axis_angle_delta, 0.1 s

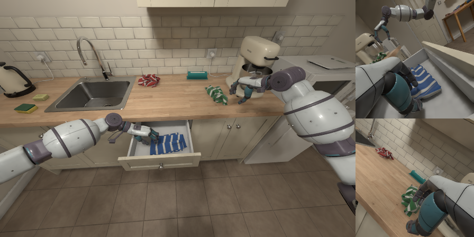R 753 -405 1042, 24 7 -97, 93 25 25, 56, tips 21 20 153, 30 97 155, 6 96 155. L 636 124 809, 0 -31 -95, 2 95 -31, 37, tips 21 -26 154, 30 -84 155, 6 -83 155. Base. Head -5 45. Camera 196 -7 1448, 70 -6 -71, -9 -100 0

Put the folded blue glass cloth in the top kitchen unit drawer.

right position: 0.0 0.0 0.0; gripper: 5.6; thumb: 0.0 0.1 0.0; index: 0.0 0.0 0.0; middle: 0.0 0.0 0.0
left position: 0.0 0.7 2.2; rotation: 0.80 0.13 0.59 2.5; gripper: 3.1; thumb: 0.1 -0.5 -0.1; index: 0.0 0.0 0.0; middle: 0.0 0.0 0.0
base: 0.0 0.0 0.0
